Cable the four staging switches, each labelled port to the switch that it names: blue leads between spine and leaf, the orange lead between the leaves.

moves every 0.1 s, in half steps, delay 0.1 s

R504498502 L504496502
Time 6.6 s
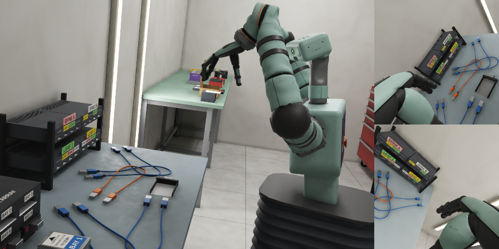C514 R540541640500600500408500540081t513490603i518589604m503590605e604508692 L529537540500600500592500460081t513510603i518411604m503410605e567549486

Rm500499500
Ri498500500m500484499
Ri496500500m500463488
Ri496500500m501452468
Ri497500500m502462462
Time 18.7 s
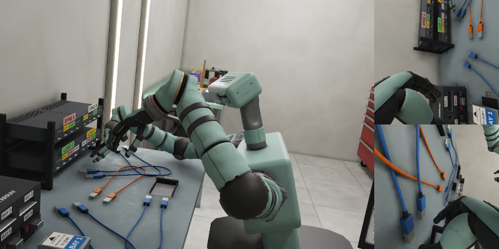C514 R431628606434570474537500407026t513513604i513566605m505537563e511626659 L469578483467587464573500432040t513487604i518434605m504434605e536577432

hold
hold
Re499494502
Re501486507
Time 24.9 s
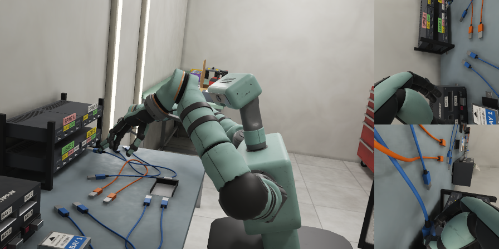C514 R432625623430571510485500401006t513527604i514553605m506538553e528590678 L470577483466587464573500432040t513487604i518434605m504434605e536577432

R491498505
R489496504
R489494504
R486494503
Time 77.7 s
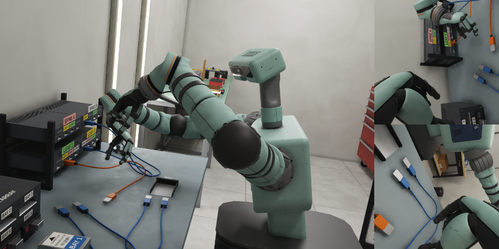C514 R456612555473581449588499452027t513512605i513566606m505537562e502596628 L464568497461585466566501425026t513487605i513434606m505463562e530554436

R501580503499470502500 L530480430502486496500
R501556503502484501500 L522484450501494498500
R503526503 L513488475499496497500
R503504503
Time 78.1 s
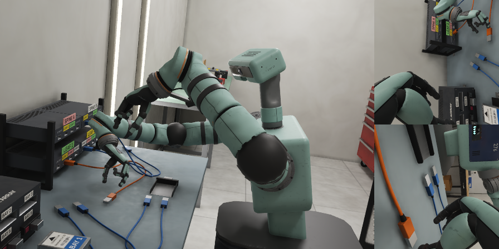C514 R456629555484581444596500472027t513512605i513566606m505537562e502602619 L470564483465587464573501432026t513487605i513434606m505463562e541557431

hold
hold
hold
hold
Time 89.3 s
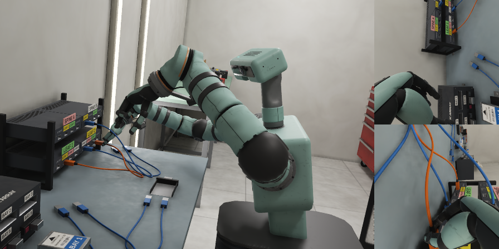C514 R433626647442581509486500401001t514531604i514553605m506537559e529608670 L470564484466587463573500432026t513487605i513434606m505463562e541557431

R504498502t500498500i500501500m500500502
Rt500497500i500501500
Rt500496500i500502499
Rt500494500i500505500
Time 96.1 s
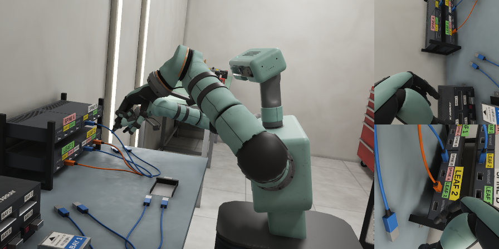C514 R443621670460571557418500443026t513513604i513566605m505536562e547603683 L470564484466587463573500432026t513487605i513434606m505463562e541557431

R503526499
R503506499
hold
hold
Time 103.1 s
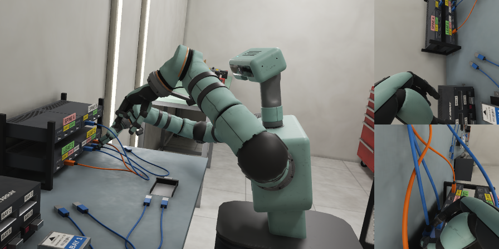C514 R430625636430571511485500401012t515522604i514555605m505537553e530610670 L470564484466587463573500432026t513487605i513434606m505463562e541557431

R504498500t498503500i498498500m500499509
R520502498t498504500i499496500
R534504497t498504500i499496500
R524502500t499504500i500495500
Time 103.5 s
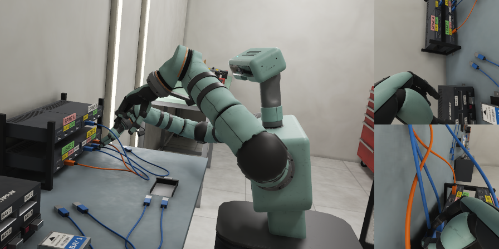C514 R432626635431571511485500401008t513524604i513554605m505536561e531610671 L470564484466587463573500432026t513487605i513434606m505463562e541557431

Ri500495500
R499498502t500503500
R497498501t500503500
R499498502t500501500
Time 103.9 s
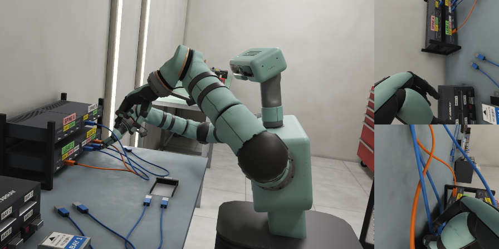C514 R434626636430571511485500401003t513527604i513549606m505536562e534611672 L470564484466587463573500432026t513487605i513434606m505463562e541557431

R499496502t500503499i501495498m500500499
R497496501501500503500t500504498i501492497m500500497
R493498501
R490496502500500500500t500503499i501495499m500500497
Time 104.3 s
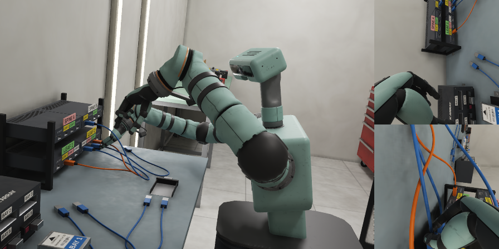C514 R433626636430570511485501401000t513529603i514546605m505536560e533611672 L470564484466587463573500432026t513487605i513434606m505463562e541557431

R488496503t500504499i501495499m500500497
R488498503t500505499
Rm500500497
hold
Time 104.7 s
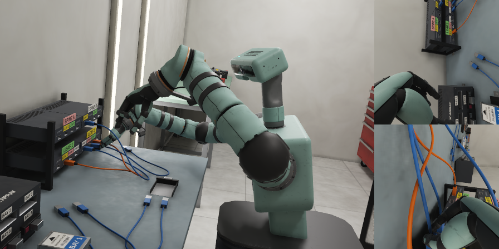C514 R432626636430571510486501401000t514528604i515544605m505537557e532611671 L471564484466587463573500432026t513487605i513434606m505463562e541557431

R492498503
Rm500501498
R494500499
R493500495
R487498499
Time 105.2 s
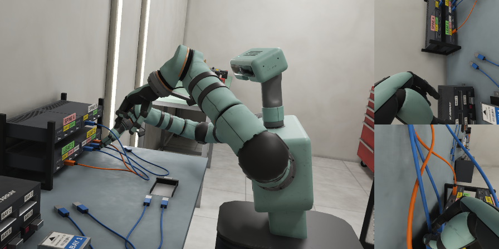C514 R431626635430571511486501401000t514528604i515544605m506537554e531611671 L470564484466587463573500432026t513487605i513434606m505463562e541557431

R483498504
R483498504
R485498504
R486498507
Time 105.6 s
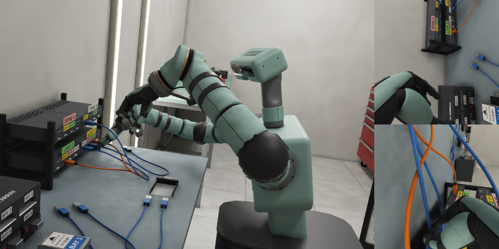C514 R429626635430571510486500401000t514528604i515544604m506538554e530610669 L471564484466587463573500432026t513487605i513434606m505463562e541557431

hold
R492500503
R499500502
R504500500
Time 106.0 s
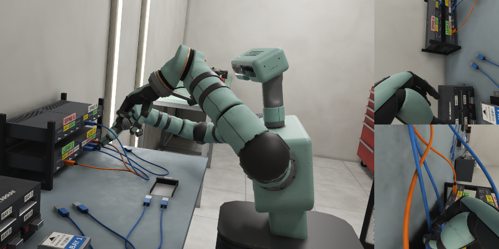C514 R429626635430571511486501401000t514528604i515543604m506538554e529610669 L471564484466587463573500432026t513487605i513434606m505463562e541557431

R507498499
hold
hold
hold
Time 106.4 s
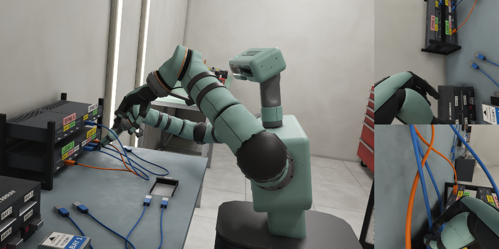C514 R430626635430571511485501401000t513528604i514544605m506538554e530611670 L470564484466587463573500432026t513487605i513434606m505463562e541557431

hold
R503496499t500503499i500498499 L494514515499516502500
R503492499t501500500i500499500 L482534531499532502500
R509470500t500499500i500501500 L473548543499542502500
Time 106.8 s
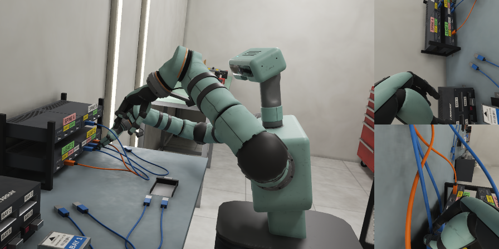C514 R430626635430571511485501401000t513528604i514544605m506538554e530611670 L469566485464586465570500428026t513487605i513434606m505463562e541557431

R516442498500502500500t500498500i500502500 L467558551498550504500
R519418495499512497500t500497500i500503500 L467562555498554504500
R522404494499524493500t500491500i499512500m500499504 L467562555500556504500
R526400496497530492500t500487501i499517501m500500504 L465562555500556504500
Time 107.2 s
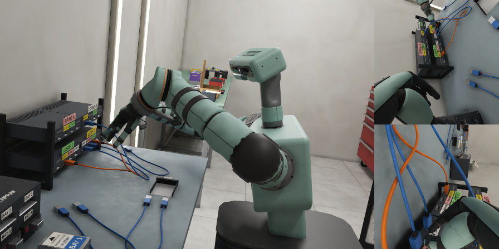C514 R432615634431571513481500402003t513526604i514546605m506538554e531605672 L462578497452585478540499408026t513487605i513434606m505463562e537558432

R529402499497530492500t500487500i499518500m500500504 L463564554500556504500
R541408507497530492500t500492500i499512500m500501503 L463564554500556504500e439512526
R554414512497532492500m500499504 L463562554500556504500
R568428519495532491500m500499504 L463560554500554504500
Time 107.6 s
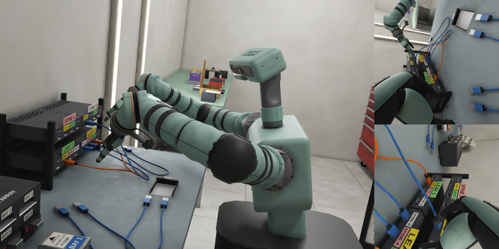C514 R439594635440575527459500409024t513513604i513564605m506537558e532590676 L453593509446584501498500400026t513487605i513434606m505463562e526560435

R578438525494530493500 L463562554502554505500
R585450530494530493500 L467568551502556505500
R586458533492532492500 L470572544502556505500
R588460534492532492500 L475576533502554505500e435584550
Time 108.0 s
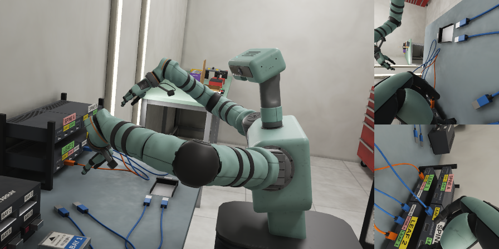C514 R454582640450579536441500419026t513512604i513566605m506536562e542578682 L445606520448583521462500407026t513487605i513434606m505463562e510569444

R589460532492530492500 L483578523502548505500e446596549
R587460531492530492500 L493568510501532503500e467580536
R589460532492530492500 L499550502499516502500e484556521
R588460534494530493500 L503526499499506502500
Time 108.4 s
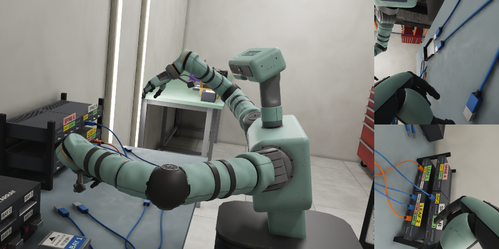C514 R475573648465583543421499438026t513512604i513566605m505536562e559567686 L440625528459581542429500430026t513487605i513434606m505463562e499587453

R582462531493528495500
R568470525493520495500
R550478520497510497500
R526488511
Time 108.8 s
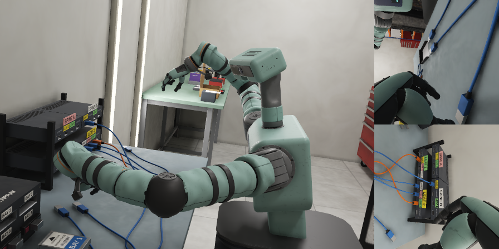C514 R493565655477586545411500455026t513512604i513566605m505536562e575560686 L441628528460581543427500432026t513487605i513434606m505463562e499590454

hold
hold
hold
hold
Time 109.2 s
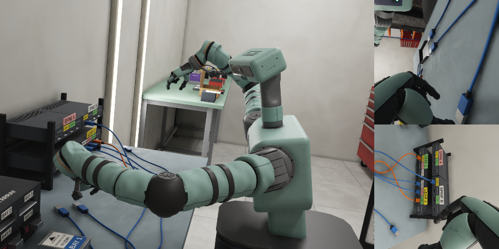C514 R496564656478587545410500456026t513512604i513566605m505536562e579558685 L440629528460581543427500432026t513487605i513434606m505463562e499590454

hold
R505496498
L502496496
hold
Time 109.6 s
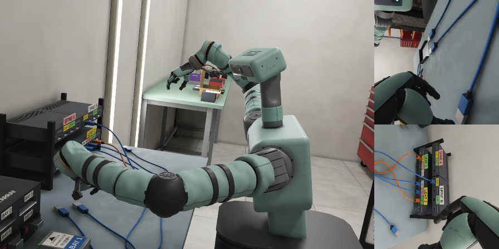C514 R496564656478587545410500456026t513512604i513566605m505536562e579558685 L440628528459581543427500432026t513487605i513434606m505463562e499590454

hold
L502498501
hold
L503508499t500494500i500506500
L504526500e500528504
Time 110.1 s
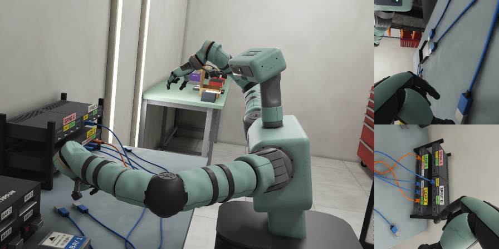C514 R496564656478587545410500456026t513512604i513566605m505536562e579558685 L440629528459581543427500432026t513487605i513434606m505463562e499590454

L504536500500498500500e500538504
L503540499t500495500i500506500
L503534499t500495500i500506500
L503518499i500506500
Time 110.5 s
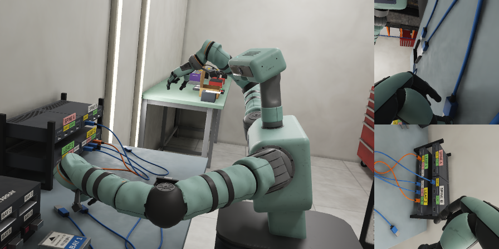C514 R496564656478587545410500456026t513512604i513566605m505536562e579559685 L441637528459581543427500431016t513481605i513442606m505463562e499596454

L503506499t500495500i500506500
L503500499t500495500i500506500
Lt500495500i500506500
Lt500497499i500504499
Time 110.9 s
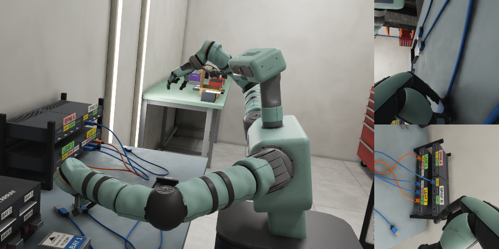C514 R496564656478587545410500456026t513512604i513566605m505536562e579558685 L441639528459581543427500431009t513477605i513447606m506463562e500598454

Lt501491497i502510496m500500498
Lt502485495i503515494m500500497
Lt502483494i503516493
L503480499501498498500t501483494m500500497
L503452499501496498500i502516494m500500497
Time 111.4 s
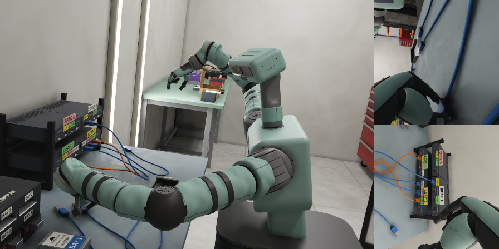C514 R496564656478587545410500456026t513512604i513566605m505536562e579558685 L441639528459581543427500431007t513476604i514449605m506463560e500598454

L502426501500494500500
L504406500499490502500t502484495m500500497
L504394500500488500500e501444494
L502392501500486500500e502442496
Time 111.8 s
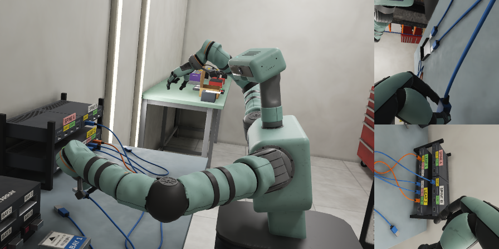C514 R496564656478587545410500456026t513512604i513566605m505536562e579558685 L441625528457581540431500427006t513475604i513449605m506463557e500591452

L502392505500486500500m500500498e498448504
L502392510500486500500e496452509
L502402529500486500500e489456521
L501418557502486501500t501484495m500499498e480460535
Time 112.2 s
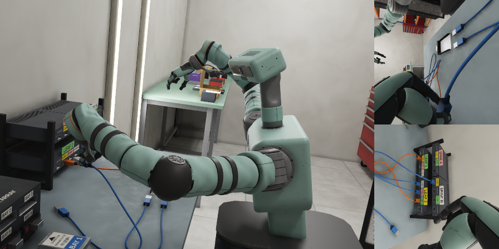C514 R496564656478587545410500456026t513512604i513566605m505536562e579559685 L441601529453581535439500420007t513475604i513449605m506463555e501578452

L502442581502486501500
L503470597500486500500
L503488604500486500500
L502494606502486501500
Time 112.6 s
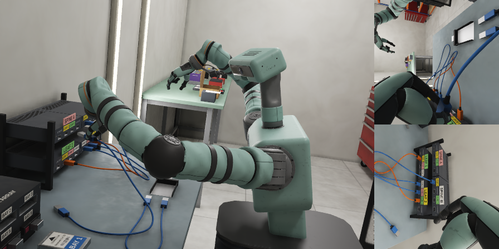C514 R496564656478587545410500456026t513512604i513566605m505536562e579558685 L440589545450581530449500414007t513475604i513449605m506462553e495571462

L504498606502486501500
L505498605502486501500e475484578
L505498605502486501500e481476583
L502498606500486500500
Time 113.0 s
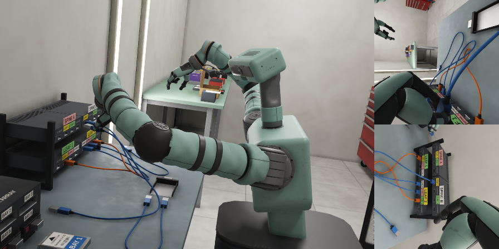C514 R496564656478587545410500456026t513512604i513566605m505536562e579559685 L440588569447581524458500409007t513475604i513449605m506462553e489568478

L502502606499486502500
L500512605501486503500
L492528593502486501500
L484554576502486501500
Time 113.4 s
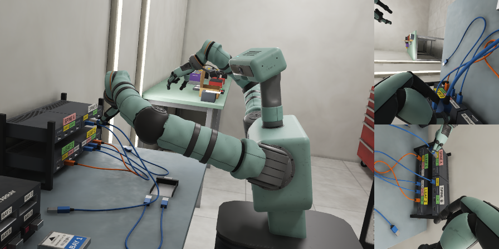C514 R496564656478587545410500456026t513512604i513566605m505536562e579558685 L440590592445582518468500405007t513475604i513449605m506462553e487564499

L479578554501486503500
L475592528501486503500e498542540
L474596510502486501500e497546527
L473592501502488501500e497552523
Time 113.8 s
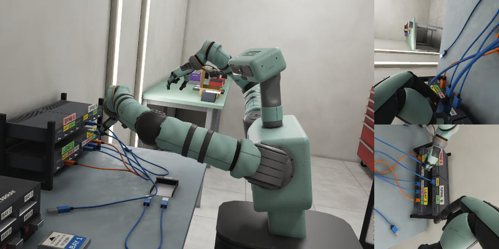C514 R496564656478587545410500456026t513512604i513566605m505536562e579559685 L435605605443581512479500402007t512475604i513449605m506462553e486571512

L478578499499492502500e499548522
L487558501499496502500e502540520
L492534499e503528514
hold
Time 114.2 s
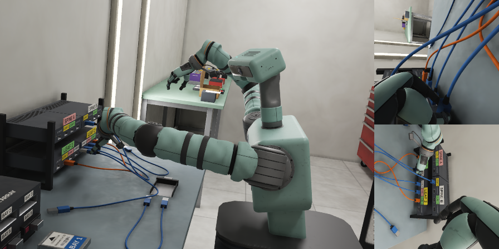C514 R496564656478587545410500456026t513512604i513566605m505536562e579559685 L430623606442581509485500401007t512475604i513449605m506462553e486580517

hold
L503498497
hold
hold
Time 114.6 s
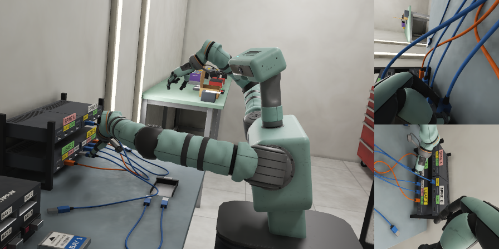C514 R496564656478587545410500456026t513512604i513566605m505536562e579558685 L429625606442581509485500401007t512475604i513449605m506462553e486581517

hold
L502496494
hold
hold
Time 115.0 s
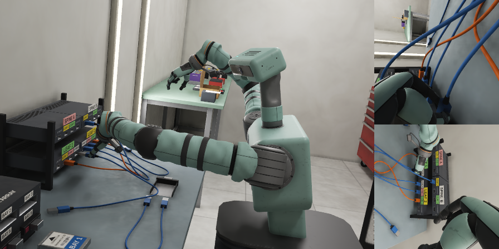C514 R496564656478587545410500456026t513512604i513566605m505536562e579558685 L429625606442581509485500401007t512475604i513449605m506462553e486581517

hold
L501498492
L501500487
hold
hold
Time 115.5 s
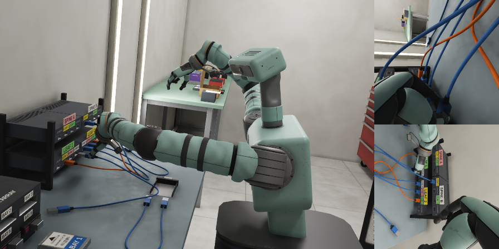C514 R496564656478587545410500456026t513512604i513566605m505536562e579558685 L429625605442581509485500401007t512475604i513449605m506462553e486581516

hold
L501494498
L496494498
L494496498
L490496498
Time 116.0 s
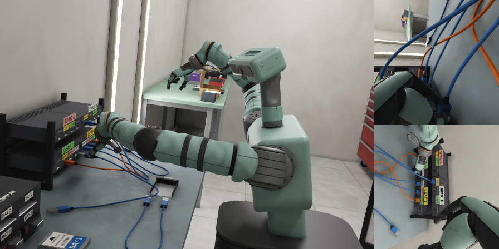C514 R496564656478587545410500456026t513512604i513566605m505536562e579558685 L428625605442581509485500401007t512475604i513449605m506462553e486581516

L487496501
L484496502
L482494501
L484496502
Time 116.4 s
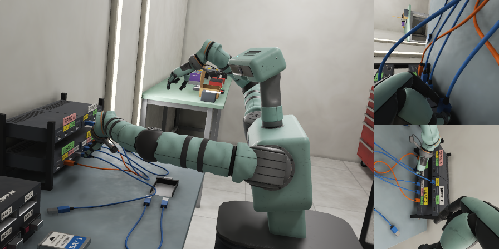C514 R496564656478587545410500456026t513512604i513566605m505536562e579558685 L425625605442581509485500401007t512475604i513449605m506462553e487583519

L490498498
L497498497
hold
hold
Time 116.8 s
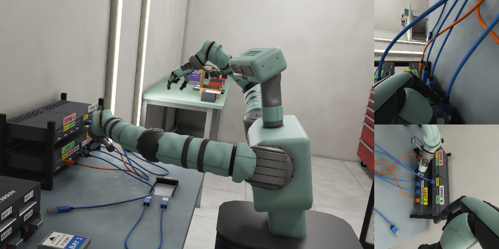C514 R496564656478587545410500456026t513512604i513566605m505536562e579558685 L423625606442581509485500401007t514475604i513449605m506462553e488585522

L502498496t500492498i501508497
L504498495t500501500i500501500
L511498494i500499500
L516498494t500501500i500498500
